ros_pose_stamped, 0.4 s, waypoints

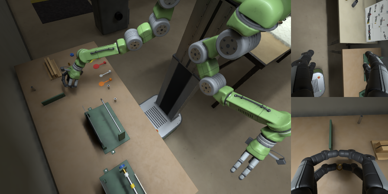R 648 -395 65, 67 -5 -74, -8 -100 0, 0, tips 18 -8 130, 18 4 130, -18 13 131, -18 -13 130. L 217 588 261, 43 27 -86, 90 -13 41, 126, tips 18 74 147, 18 -74 147, -18 -74 147, -18 74 147. Base. Camera 676 320 948, -39 -33 -86, -78 62 12
right_pose: {position: {x: 0.6484, y: -0.3951, z: 0.0649}, orientation: {x: 0.933, y: -0.038, z: 0.359, w: 0.014}}
right_gripper: {position: 0.0000}
right_thumb: {thumb_x: 0.0184, thumb_y: -0.0082, thumb_z: 0.1305}
right_index: {index_x: 0.0184, index_y: 0.0044, index_z: 0.1305}
right_middle: {middle_x: -0.0184, middle_y: 0.0126, middle_z: 0.1305}
right_ring: {ring_x: -0.0184, ring_y: -0.0133, ring_z: 0.1304}
left_pose: {position: {x: 0.2174, y: 0.5882, z: 0.2607}, orientation: {x: 0.705, y: 0.658, z: 0.260, w: 0.050}}
left_gripper: {position: 0.1261}
left_thumb: {thumb_x: 0.0184, thumb_y: 0.0740, thumb_z: 0.1466}
left_index: {index_x: 0.0184, index_y: -0.0741, index_z: 0.1465}
left_middle: {middle_x: -0.0184, middle_y: -0.0741, middle_z: 0.1465}
left_ring: {ring_x: -0.0184, ring_y: 0.0741, ring_z: 0.1465}
base: {forward: 0.0000, left: 0.0000, turn_left: 0.000}

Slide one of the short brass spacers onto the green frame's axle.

right_pose: {position: {x: 0.6208, y: -0.3422, z: 0.1041}, orientation: {x: 0.889, y: -0.162, z: 0.389, w: -0.179}}
right_thumb: {thumb_x: 0.0184, thumb_y: -0.0064, thumb_z: 0.1292}
right_index: {index_x: 0.0184, index_y: 0.0015, index_z: 0.1286}
right_middle: {middle_x: -0.0184, middle_y: 0.0087, middle_z: 0.1294}
right_ring: {ring_x: -0.0184, ring_y: -0.0098, ring_z: 0.1293}
left_pose: {position: {x: 0.2173, y: 0.5882, z: 0.2607}, orientation: {x: 0.705, y: 0.658, z: 0.260, w: 0.049}}
base: {forward: -0.0002, left: 0.0002, turn_left: 0.000}
